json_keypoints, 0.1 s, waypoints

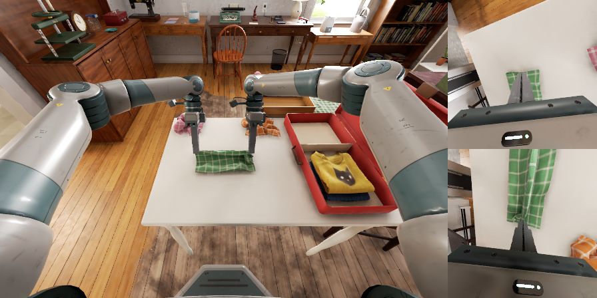R 611 -119 47, -46 0 -89, 89 0 -46, 1. L 609 118 47, -46 0 -89, 89 0 -46, 2. Base. Head 0 48. Camera 136 0 587, 67 0 -75, 0 -100 0
{"right": {"points": [666.7, -119.1, 153.3, 601.7, -118.7, 51.9, 620.5, -118.8, 42.1]}, "left": {"points": [664.6, 118.7, 153.7, 618.8, 118.2, 42.2, 599.4, 118.3, 52.4]}, "base": [0.0, 0.0, 0.000], "head": [-0.001, 0.838]}

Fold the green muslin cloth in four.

{"right": {"points": [696.7, -118.4, 122.2, 620.6, -118.6, 28.8, 637.1, -118.8, 17.5]}, "left": {"points": [694.6, 118.0, 122.7, 636.2, 117.6, 17.3, 618.1, 117.6, 29.6]}, "base": [-0.1, 0.0, 0.000], "head": [-0.004, 0.838]}
